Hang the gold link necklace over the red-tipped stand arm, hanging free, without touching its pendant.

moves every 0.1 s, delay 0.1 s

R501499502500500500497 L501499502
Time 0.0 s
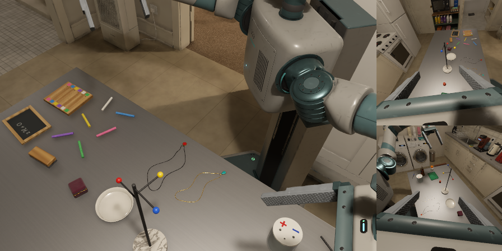C549 R456602425530565430407503464128e450618531 L525620297427564525536505593128e645607316

R502502501500501500500
R503506499501502500489
R505515494502506499500
R508526490504510498486
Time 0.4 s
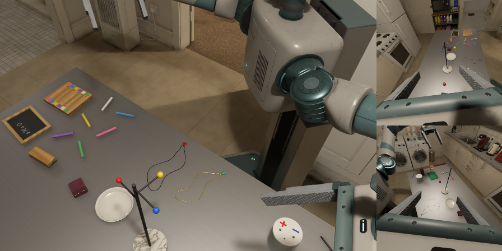C549 R457603424529565430406503465116e450618531 L525620298428564525536505593128e645607316

R512538484506514496500
R514549480507517495486
R516556477508519495500
R517559476509521495486
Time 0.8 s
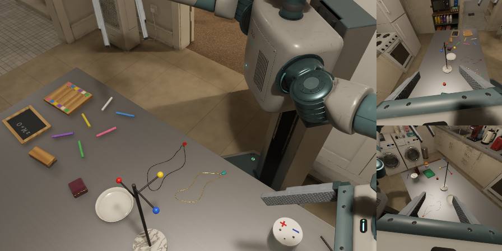C549 R460618418519569431402510483088e449622533 L525620298428564525536504593128e645607316

R518560475510522494500
R519561476510522494486
R519562476510521494500
R518562477510521494486
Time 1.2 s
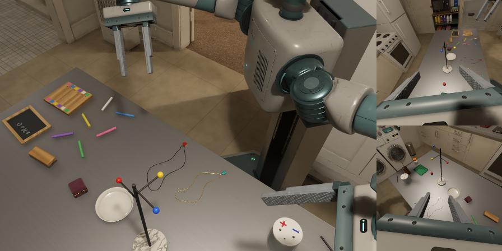C549 R465638409508576435402517508060e448623528 L525620297428564525536504593128e645607316

R518561476510521494500
R518561477510521494486
R519561477510521494500
R519561478511521494491
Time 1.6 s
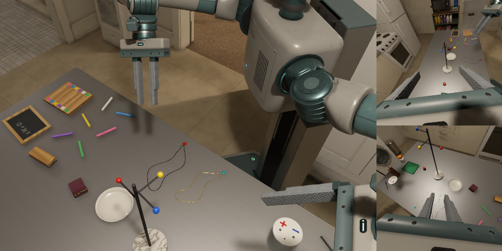C549 R471658401500583444408522532032e447625517 L525620298428564525536505593128e645607316

R519561478512521494500
R519561478512521495500
R519561478513520495500e505512443
R519561479513520495500
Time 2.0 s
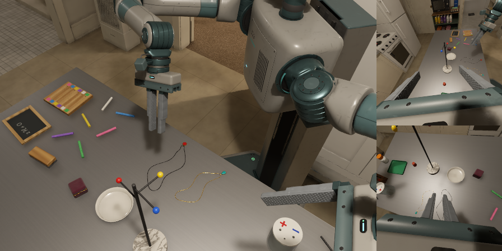C549 R476675394494589454418522553023e447628505 L525620297428564525536505593128e645607316

R519560480514519494500
R520559480514519494500
R519557481515518494500
R519555482515517494500
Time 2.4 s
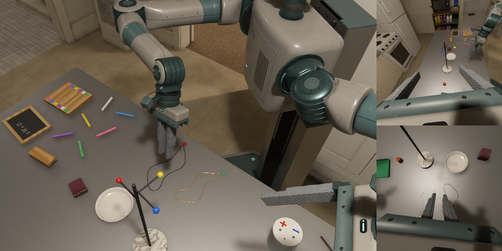C549 R482697386493596472434517574023e451635482 L525620298428564525536505593128e645606316

R518550484515515495500
R516546485513513495500
R514539487512511496500
R513533490510509496500
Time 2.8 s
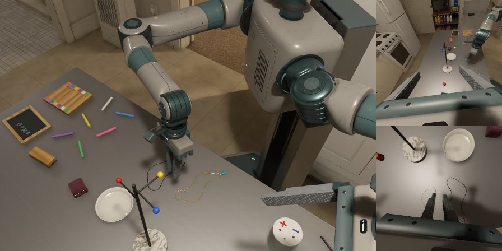C549 R487712381496599489448508585023e457643467 L525620297428564525536505593128e645606316

R511526492509508497500
R509521494507506497500
R506515495505505498500
R505511497504503499500
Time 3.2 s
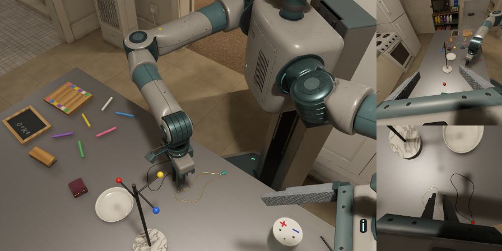C549 R490720378499600498454501589023e461647459 L525620297428564525536505593128e645606316

R503506499
hold
hold
hold
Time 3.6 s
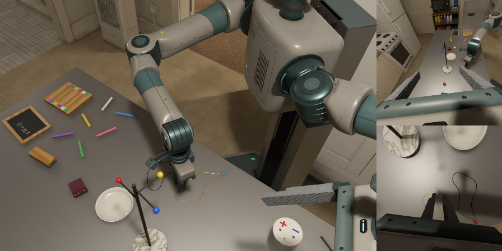C549 R491722378500600500456500590023e462648458 L525620297428564525536504593128e646606316

hold
hold
hold
R501498502
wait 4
R500503501
R500507501
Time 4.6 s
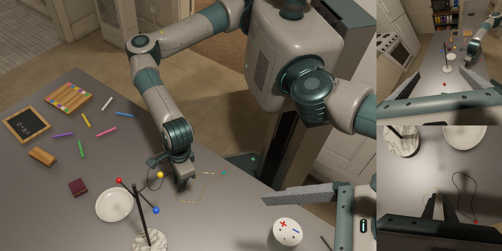C549 R491722378500600500456500590023e462648458 L525620298428564525536505593128e645606316

R500513501
R500516501
R500517501
R501515501
